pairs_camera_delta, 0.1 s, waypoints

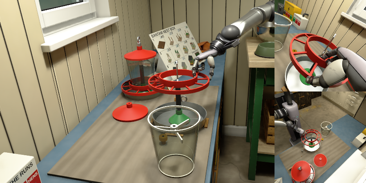R 247 -56 1029, -9 100 0, -100 -9 2, 28, tips 15 10 105, 14 64 105, 5 37 53, -8 37 47. Base. Camera 569, -10 -92 -39

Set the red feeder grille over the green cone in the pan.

position x=+8 y=+80 z=+34 rotation rx=+0.0 ry=-0.1 rz=+0.0 grip=-15 thumb thumb_x=+2 thumb_y=+30 thumb_z=-7 index index_x=+2 index_y=-29 index_z=-9 middle middle_x=+0 middle_y=+0 middle_z=+1 ring ring_x=+0 ring_y=-1 ring_z=+1 | base forward=+0 left=+0 turn_left=+0.0
